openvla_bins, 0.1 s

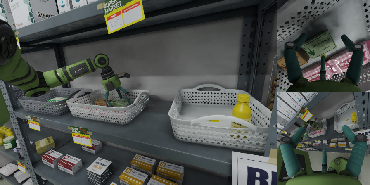R 56 -119 57, 9 -4 100, 100 3 -9, 102. L -93 53 710, 34 87 37, 84 -10 -53, 96. Camera 251, -8 -96 -25

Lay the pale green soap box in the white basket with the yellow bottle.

128 128 128 128 128 128 255 128 128 128 128 128 128 240
